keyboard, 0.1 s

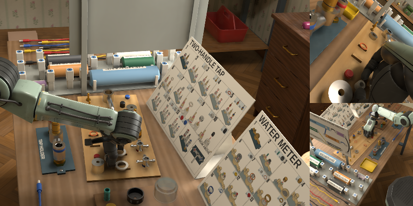R -60 918 1067, -1 100 6, -23 -6 97, 10, tips 22 36 128, 23 77 131, 8 52 89, -13 49 79. Base. Camera 929, 5 55 83, 100 -9 0

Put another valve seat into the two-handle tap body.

> f1 x5 index 1 -2 0
